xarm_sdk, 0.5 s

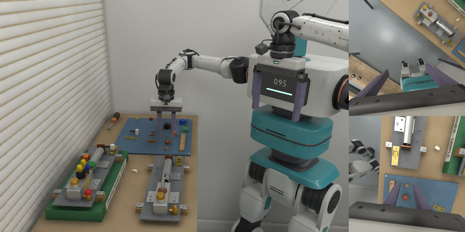R 330 -398 83, 1 0 -100, 70 -71 0, 42. L 291 78 324, 0 0 -100, 0 -100 0, 128. Base. Camera 1098 562 664, -60 -71 -37, -76 65 0
right.set_servo_cartesian([330.4, -398.5, 83.2, 179.7, -0.3, 44.6])
right.set_gripper_position(282)
left.set_servo_cartesian([290.9, 77.9, 323.9, 179.9, 0.1, 0.0])
left.set_gripper_position(850)
base.move(0.0, 0.0, 0.0)

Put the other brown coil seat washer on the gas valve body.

right.set_servo_cartesian([274.5, -461.0, 49.8, 179.9, -0.2, 44.0])
left.set_servo_cartesian([290.8, 77.9, 323.9, 180.0, 0.0, 0.0])
